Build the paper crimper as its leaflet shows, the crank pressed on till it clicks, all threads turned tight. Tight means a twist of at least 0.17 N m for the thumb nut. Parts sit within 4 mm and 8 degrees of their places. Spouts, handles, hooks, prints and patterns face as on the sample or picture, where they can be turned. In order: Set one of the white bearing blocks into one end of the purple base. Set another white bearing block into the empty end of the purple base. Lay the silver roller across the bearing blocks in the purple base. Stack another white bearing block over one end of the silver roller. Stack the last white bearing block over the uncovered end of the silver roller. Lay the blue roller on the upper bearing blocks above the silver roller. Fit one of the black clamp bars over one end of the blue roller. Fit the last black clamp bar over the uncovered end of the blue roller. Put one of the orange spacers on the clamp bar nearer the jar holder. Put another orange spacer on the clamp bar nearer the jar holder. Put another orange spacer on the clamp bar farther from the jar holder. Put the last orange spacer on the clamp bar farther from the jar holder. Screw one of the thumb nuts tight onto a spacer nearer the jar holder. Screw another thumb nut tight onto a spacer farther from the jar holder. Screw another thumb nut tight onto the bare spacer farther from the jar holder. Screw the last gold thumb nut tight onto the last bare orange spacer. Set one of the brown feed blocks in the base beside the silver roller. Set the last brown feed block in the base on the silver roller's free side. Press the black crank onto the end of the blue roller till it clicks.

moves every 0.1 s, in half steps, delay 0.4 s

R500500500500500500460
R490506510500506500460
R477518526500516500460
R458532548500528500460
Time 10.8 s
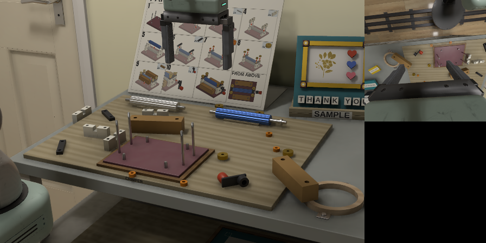C523 R503584527500600500412500547110e416503512

R440544567500540500464
R427554583500548500500
R423556586500550500500
R423556586500552500500
R422556587502552501500
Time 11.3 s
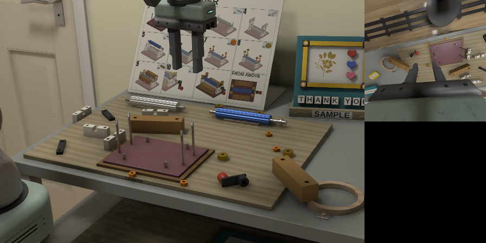C523 R496589534500600500421500561032e414503511

R422558587502552501500
R423558586500552500500
R423558586500552500500
R423556586502552501500
R423556586502552501500
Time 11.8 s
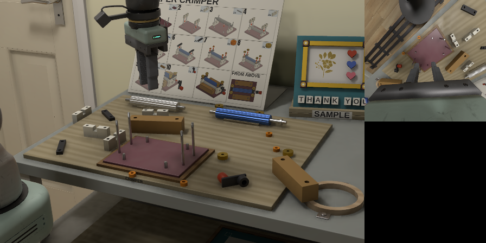C523 R477603556500600500453500588032e409502513

R422556587502552501500
R424556584502550501500
R431556576502546501500
R447550560500536500500
R468540537500524500500
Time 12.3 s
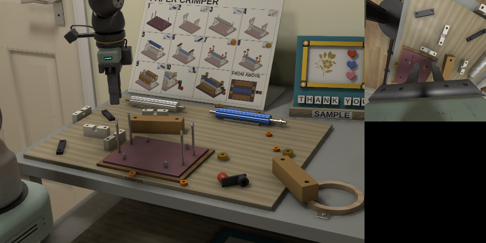C523 R455619580500600499501501600032e411505525

R486524517502512501500
hold
hold
hold
R500500500
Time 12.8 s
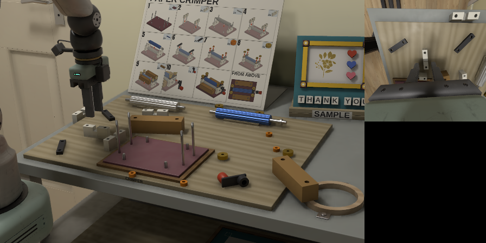C523 R439634598500600499538501592032e411510542

R500504500
R501522498
R505540496
R504548497
R501544498
R500528500
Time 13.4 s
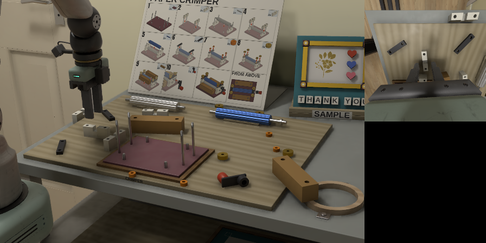C523 R439635598500600500539500592032e411510543

R500512500
R500504500
hold
R500500500501500498479
hold
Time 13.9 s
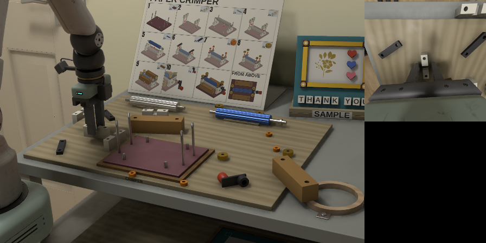C523 R439646598499600500539500592032e414514550

R500500500500500500500
hold
hold
hold
R500476500
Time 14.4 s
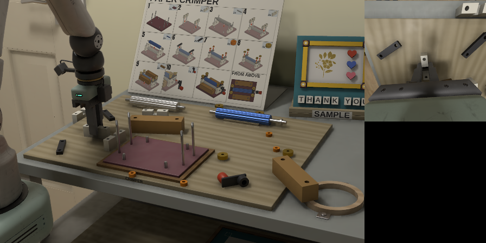C523 R439646598500600500539500592016e414515550

R502450496500498500500
R512420491500490500500
R527404480500482500500
R550414459500464500500
R573436442500444500500
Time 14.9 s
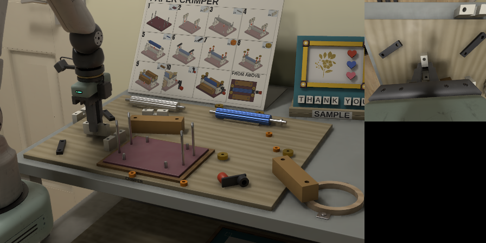C523 R439643598500600500538500592015e413514549

R588464432498434499500
R593482426498430499500
R597492423498426499500
R599492424500426500500
R597490423500426500500
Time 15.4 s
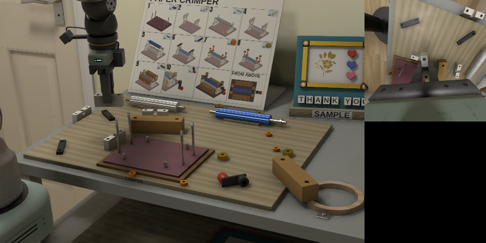C523 R450623589500600501512499599015e412506531

R595492422498426499500
R592494428499430497500
R583498436501436498500
R558506452500454500500
R533514473498472499500
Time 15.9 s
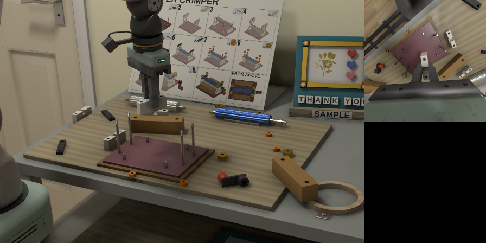C523 R477619568499600501446499584015e419506524

R515510490
R504502497500496500500
R500500500
hold
hold
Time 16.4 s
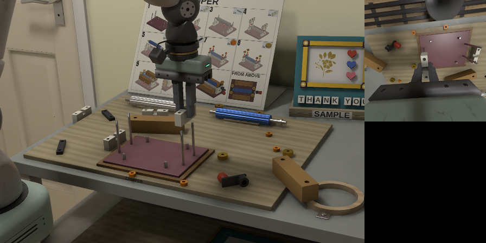C523 R496620553500600500412500547015e428508523

hold
R499510502
R498520499
R500522500
R500518500
R500518500
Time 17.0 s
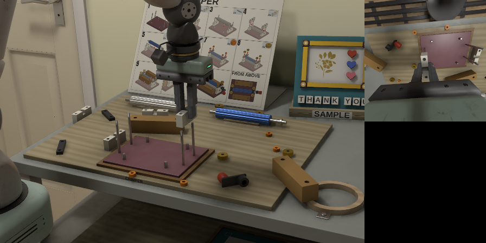C523 R496620553500600500411500546015e429508523

R500516500
hold
R500502500
hold
hold
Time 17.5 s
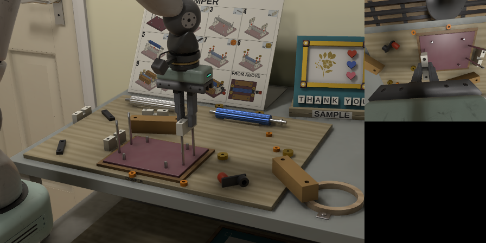C523 R496625553499600500411499546015e432510525

R500516500
R500536500
R500552500
R500558500
R500552500
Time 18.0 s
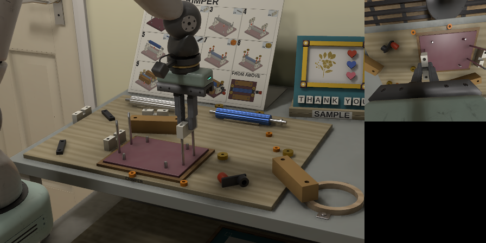C523 R496627553500600500411500546015e432510525

R500538500
R500522500
R500512500
hold
R500502500
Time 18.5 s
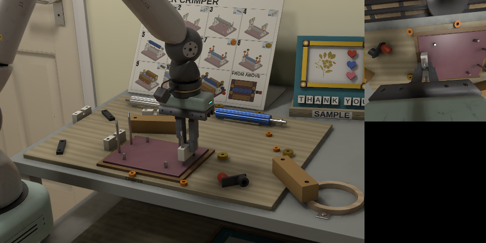C523 R496640553499600500411499546015e439514529

hold
R500500500
R500500500500500500511
hold
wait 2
R500496500
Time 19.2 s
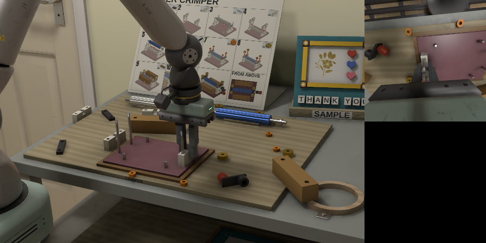C523 R496643553499600500411500546015e441516530

R500478500
R499452502
R494418506
R488396514500500500506
R469402535
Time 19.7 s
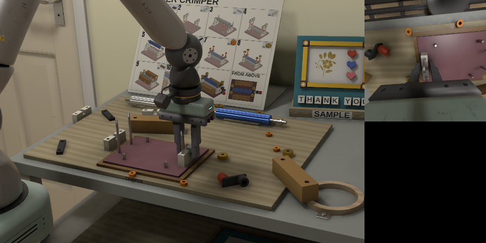C523 R496643553499600500411499546026e441516530

R448426558
R430468578
R422506587
R419526593
R418528594
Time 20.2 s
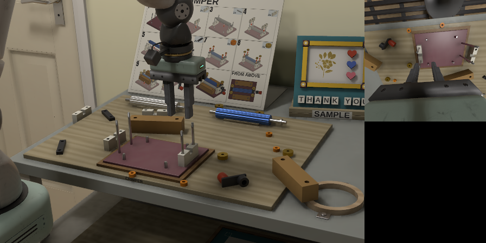C523 R491620559500600500411500546032e428508524

R418526594500498500500
R419526593
R418526592
R419526593
R419526593
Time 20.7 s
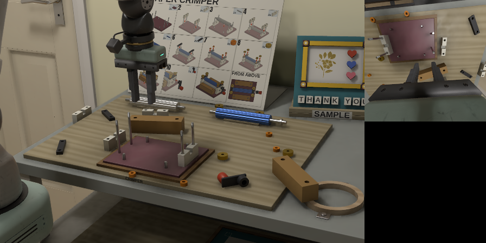C523 R471621581500600500411500546032e421508529

R419526593
R419526593502498501500
R420526591
R423528586
R430530578
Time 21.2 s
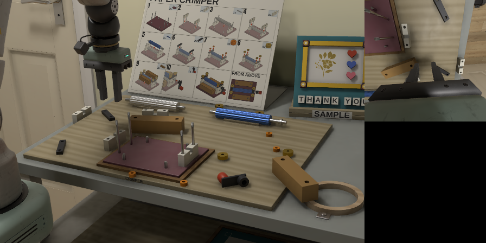C523 R449628606500600499411500546032e418512544

R451528555
R474524531
R491514511
R498504504
hold
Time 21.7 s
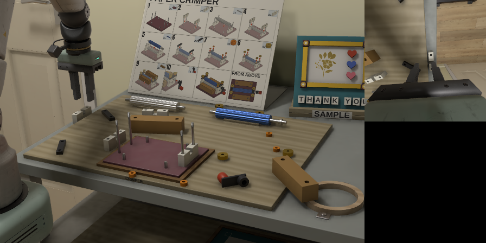C523 R426637632500600500411500545032e413521561

hold
R500518500
R500534500
R501538498
R501530498
R500520500
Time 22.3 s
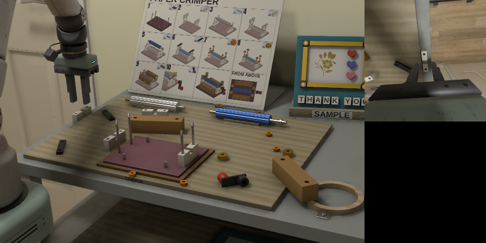C523 R424639634500600500411500545032e412524565

R499512502
R500504500
hold
R500500500500500500479
hold
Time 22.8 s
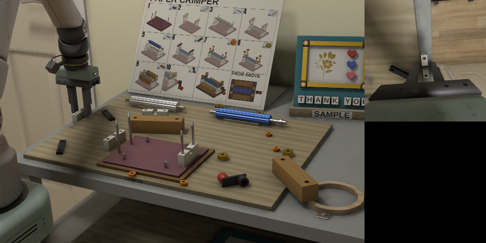C523 R424648634500600500411500545032e413528568

R500500500
hold
hold
R500500500500500500495
hold
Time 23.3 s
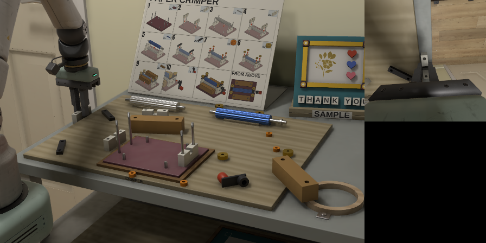C523 R424648634500600500411500545015e413528569

hold
R501480498
R504458493
R518446467
R536446440
R547450419
R550460409
R553464404498502499500
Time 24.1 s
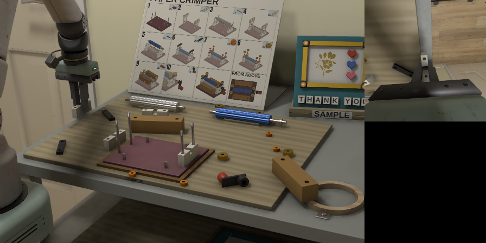C523 R425642633500600500411500545015e413526566

R555464405
R555466405
R555466405
R554464406
R553466408500502500500
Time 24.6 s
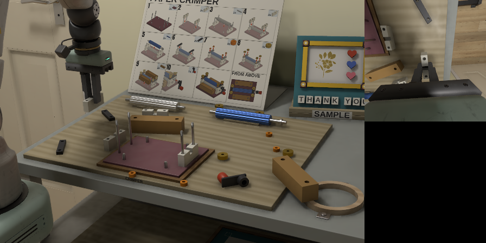C523 R437631612500600501411500545015e415513547

R549472411
R544478419
R534490443
R520504468
R508506486
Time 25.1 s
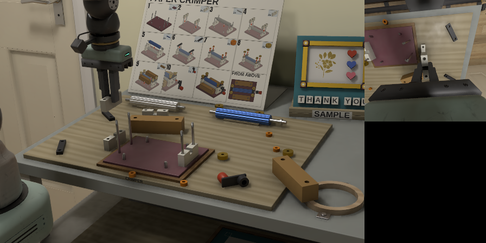C523 R453621583500600501411500546015e413505527

hold
R500500500
hold
R500502500
R500510500
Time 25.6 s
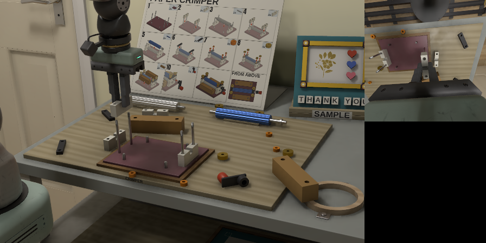C523 R459619572500600500411500546015e412504520

R500518500
R500522500
R500520500
R500518500
R500514500
R500508500
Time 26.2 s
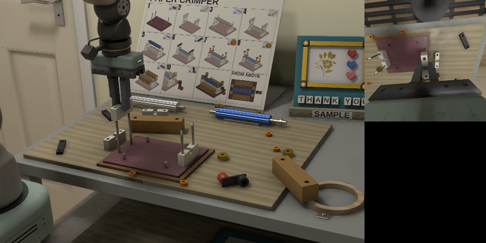C523 R459622572500600500411500546015e413504521

hold
hold
hold
R500516500
R500536500
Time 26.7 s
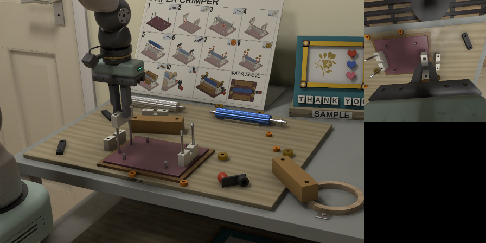C523 R459626572500600500411500546015e415505524

R500552500
R500558500
R500552500
R500538500
R500522500
R500512500
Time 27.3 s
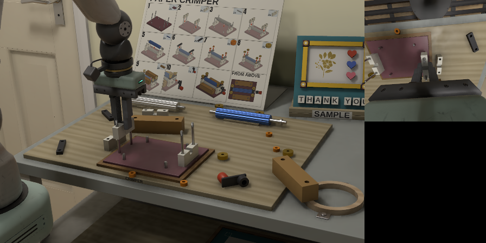C523 R459635572500600500411500546015e418507528

hold
hold
hold
R500502500500502500511
hold
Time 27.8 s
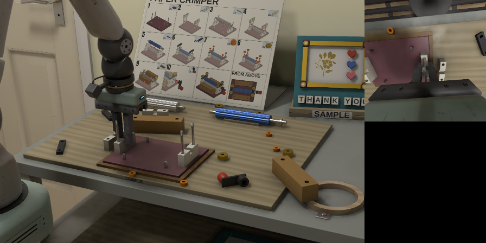C523 R459642572500600500411500546015e423510534

hold
hold
R500486500
R500464500
R502436508500504500500
R504410518500510500500
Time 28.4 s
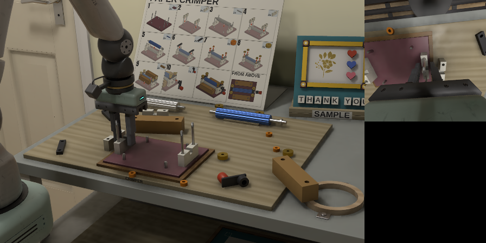C523 R459643572500600500412500547026e423510534

R508410543500528500515
R514438578499552502500
R520478609499570502500
R521512619500576500500
R523528620500578500500
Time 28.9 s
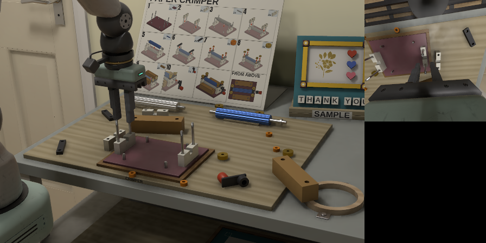C523 R460629574500600500414500550026e417506527

R523532620500580500500
R523532620500580500500
R522532622500578500500
R522532617503576499500
R520534609503572499500
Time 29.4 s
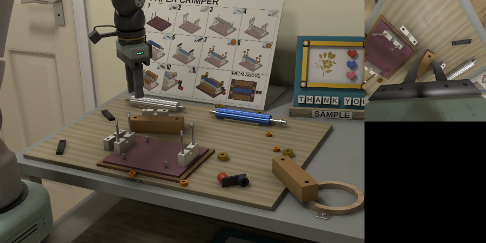C523 R466625605500600500467500594041e420513543

R516534587501558498500
R513532555501536498500
R508520527503518499500
R501510510502506501500
hold
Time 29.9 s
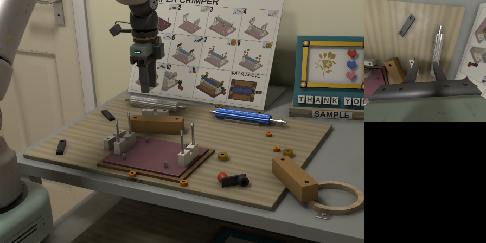C523 R471633636500600499537501593041e424531569

hold
hold
R504492505
R506486510500498500500
R503496506
R501512503
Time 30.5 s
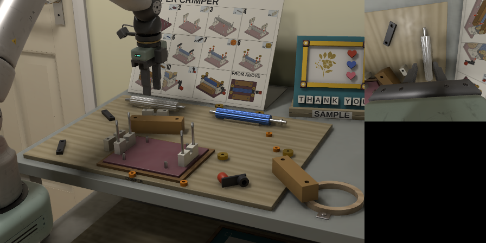C523 R472637641500600500548500588041e424539575

R502512501
hold
hold
hold
R500520500
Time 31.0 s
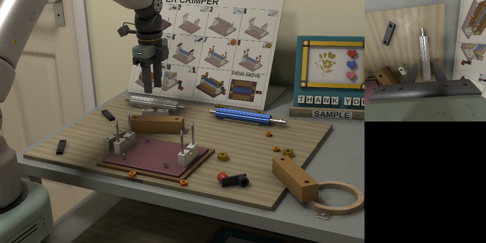C523 R473636643500600500547500588041e425540576

R500538500
R500544500
R500536500
R500526500
R500514500
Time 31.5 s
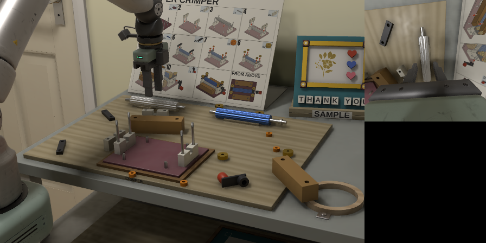C523 R473640643500600500547500588041e425541577

hold
hold
R500500500500500500478
hold
hold
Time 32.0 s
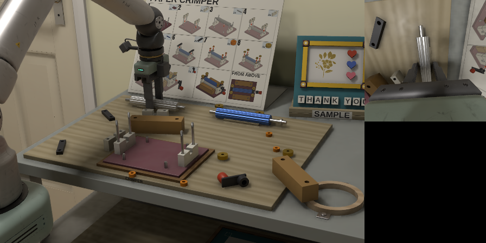C523 R473647643500600500547500588041e426544579

hold
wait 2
R501480498
R502456492
R502434467
R502426437
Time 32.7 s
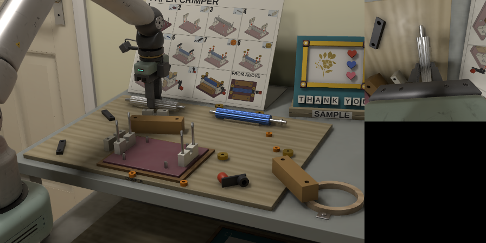C523 R473647643500600500547500588026e426544579

R505434412
R507446396
R506454389
R504456388
R506456389
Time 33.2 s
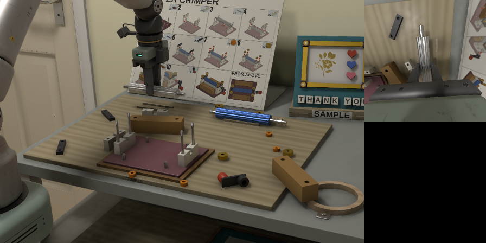C523 R474633633500600500547500588026e424535572

R506456389
R506456389
R506456389
R506458389
R505466391
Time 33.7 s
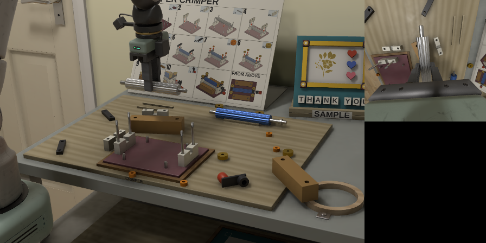C523 R475621603500600500547500588026e420516551

R506500403
R505538421
R506566448
R503574474
R500564491
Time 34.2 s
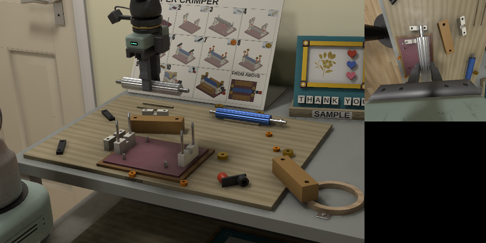C523 R477611573500600501547500588026e415506528

R499542497
R501518498
R500504500
R500498500
hold
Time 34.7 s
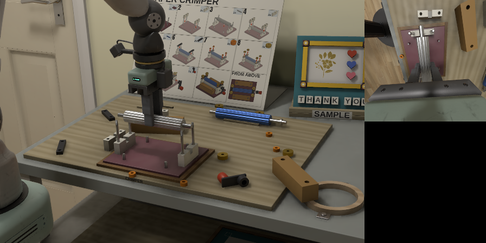C523 R477628562499600500547500588026e419507530

R502500501
R500518500
R498536499
R498542499
R498536499
R500528500
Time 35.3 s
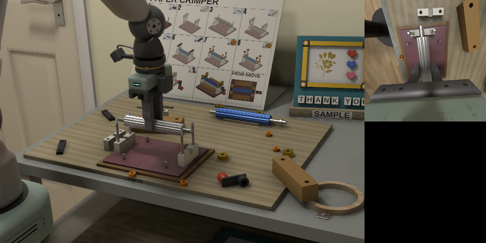C523 R477630562500600500547500588026e420508532

R500520500
R500512500
R500508500
R500504500
hold
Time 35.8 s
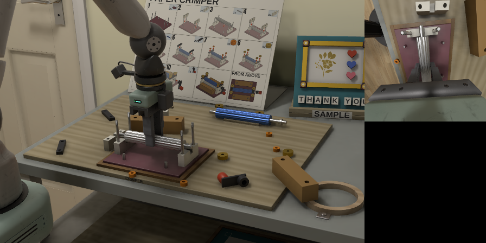C523 R477639562500600500547500588026e425511538

hold
R500500500500500500510
hold
hold
hold
R500490500
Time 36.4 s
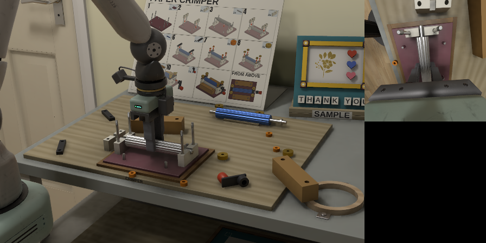C523 R477642562500600500547500588026e426512539

R500472500
R499454515500498500500
R498444545500494500500
R497454576500490500500
R496480598500486500500
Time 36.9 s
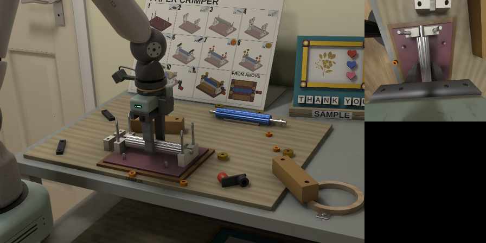C523 R477641562500600500547500588036e426512538

R495502609500484500495
R494508615500482500500
R495508613500482500500
R495510613500484500500
R495512609501484498500
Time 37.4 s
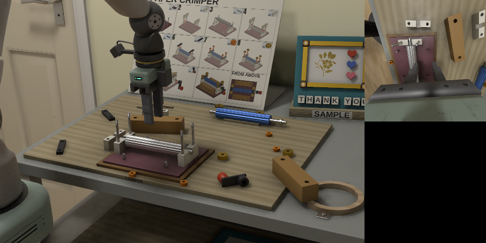C523 R477630577500600500541500591036e421511540

R497514601503484499500
R498518579502488501500
R499520547500494500500
R499514522
hold
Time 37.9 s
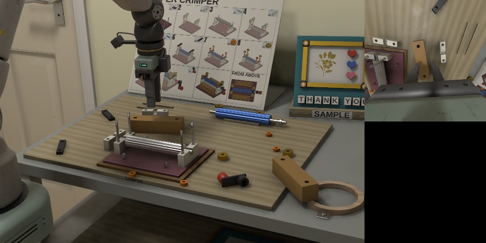C523 R475632606500600499527501596031e424521557

hold
R500500500
hold
R500510500
R500528500
